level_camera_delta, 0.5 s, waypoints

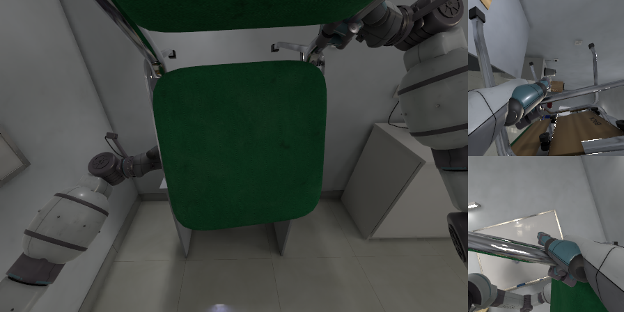R 153 48 365, -60 48 -64, -79 -46 41, 0, tips 84 118 98, 31 45 77, 7 50 68. L -143 322 462, 79 -44 -43, -60 -43 -67, 0, tips 71 -123 96, 33 -57 70, 7 -56 69. Base. Head 0 35. Camera 1397, 0 58 81, 100 0 0

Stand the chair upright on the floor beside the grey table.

R484440486460503497500t500500500i501503497m500502498 L475469378459500503500t500500500i500497499m500497497 B500500500
